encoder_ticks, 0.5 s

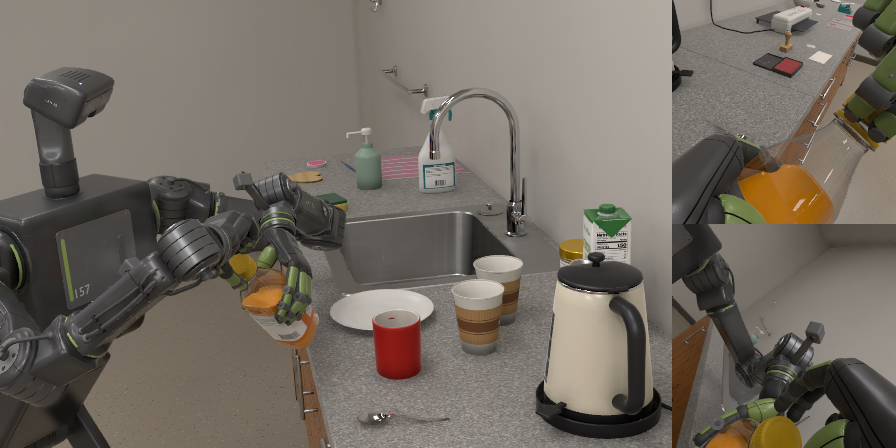R joints 77 19 -39 70 129 -92 -69, 465 -9 238, -10 63 -77, -54 62 58, 51, tips 15 14 124, 23 80 125, 7 80 125, -10 40 63, -22 40 56. L joints 67 45 -49 124 68 -71 84, 448 48 146, -7 -68 -73, -100 5 5, 57, tips 14 -16 126, 21 -91 127, 4 -83 127, -12 -85 123, -28 -85 109. Torso joints 374. Camera 1398 -938 696, -60 75 -29, 79 61 -7
2923,2266,1605,2846,3514,998,1260,51,15,14,124,23,80,125,7,80,125,-10,40,63,-22,40,56,2812,2564,1495,3462,2824,1237,3006,57,14,-16,126,21,-91,127,4,-83,127,-12,-85,123,-28,-85,109,374

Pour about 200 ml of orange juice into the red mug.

2917,2486,1480,3177,3348,1429,1955,52,15,13,124,24,80,125,7,80,125,-10,40,66,-21,40,59,2818,2563,1495,3461,2827,1229,3005,41,16,-51,119,21,-71,128,5,-61,120,-12,-81,123,-29,-83,110,374
